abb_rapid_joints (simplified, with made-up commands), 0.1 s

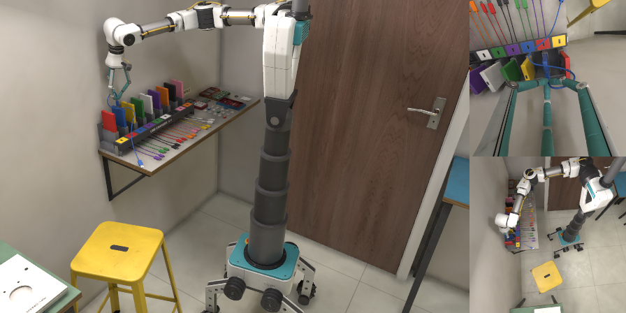R joints 84 11 -93 71 77 -81 22, 711 0 1048, 15 -4 -99, 77 63 10, 0, tips 0 -5 201, 5 5 200, -5 1 200. Torso joints 521. Base. Camera -278 1327 1737, 27 -81 -52, -94 -34 4
MoveAbsJ [83.8,11.3,-93.2,71.0,76.6,-81.5,22.4], v10, fine, tool0;
g_MoveTo 0.0;
Set_thumb [0.0,-4.7,200.7];
Set_index [4.5,5.4,200.4];
Set_middle [-4.8,1.2,200.0];
Set_torso [521.2];
Set_base [0.0,0.0,0.0];

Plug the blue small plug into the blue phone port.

MoveAbsJ [83.6,12.1,-93.2,71.2,76.1,-79.8,18.1], v40, fine, tool0;
g_MoveTo 16.8;
Set_thumb [0.0,12.3,193.8];
Set_index [-14.0,-8.6,191.4];
Set_middle [14.2,-7.8,192.0];
Set_base [-0.1,-0.2,0.0];
